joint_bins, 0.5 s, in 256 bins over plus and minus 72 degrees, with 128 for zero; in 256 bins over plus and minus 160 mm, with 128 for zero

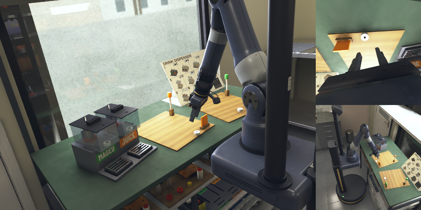R joints 15 34 116 42 18 -74, 441 -52 105, 32 13 -94, -36 93 0, 43. Torso joints 586. Base. Camera -348 718 620, 75 -55 -37, -62 -77 -13

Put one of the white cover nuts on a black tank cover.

130 140 128 165 121 88 100 128 128 128 128
